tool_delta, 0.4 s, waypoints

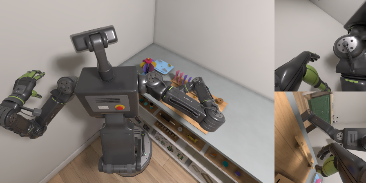R 190 808 584, -50 70 51, -70 2 -71, 23, tips 15 28 124, 24 65 125, 6 66 125, -10 40 66, -21 39 59. L -503 506 450, -14 71 69, -18 67 -73, 96, tips 15 12 123, 21 -106 124, 4 -106 125, -13 -107 122, -28 -104 102. Base. Camera 879, -3 79 62, 100 4 0

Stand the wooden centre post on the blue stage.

R539499521501500502499t500500500i500499500r500500500l500500500 L501499501500500500500 B500500500
